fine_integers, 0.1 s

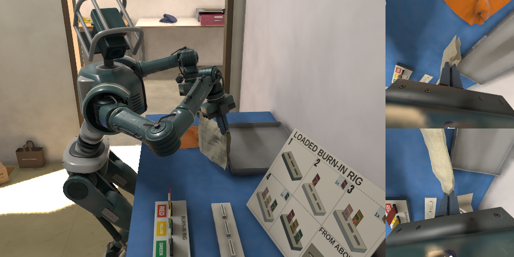R 453 -253 212, 27 -4 -96, 89 40 23, 2. L 373 -61 212, 15 -23 -96, 91 40 4, 3. Base. Camera 256 -1368 742, 7 90 -42, 100 -7 0
45304,-25310,21184,15831,24103,1695,241,37309,-6093,21236,15797,24108,-1644,261,0,0,0

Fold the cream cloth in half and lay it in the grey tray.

49971,-24451,21325,13447,24603,1710,433,39121,-6814,21364,13555,24792,-2324,567,7,-17,-1
